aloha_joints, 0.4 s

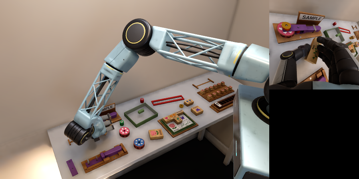R joints 18 85 39 85 77 -87 35, 746 -114 88, 3 -79 -62, -81 -38 44, 20, tips 0 -24 176, 30 17 177, 0 20 178, -30 23 179. Torso joints 780. Base. Camera 302 582 915, 29 -76 -59, -94 -35 0
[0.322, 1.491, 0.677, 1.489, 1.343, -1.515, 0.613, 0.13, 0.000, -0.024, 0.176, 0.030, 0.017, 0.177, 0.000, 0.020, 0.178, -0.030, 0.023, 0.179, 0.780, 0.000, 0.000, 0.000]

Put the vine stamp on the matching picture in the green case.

[0.419, 1.337, 0.558, 1.930, 1.021, -1.400, 0.701, 0.04, 0.000, -0.017, 0.174, 0.030, 0.017, 0.176, 0.000, 0.019, 0.178, -0.030, 0.014, 0.176, 0.779, 0.000, 0.000, 0.000]
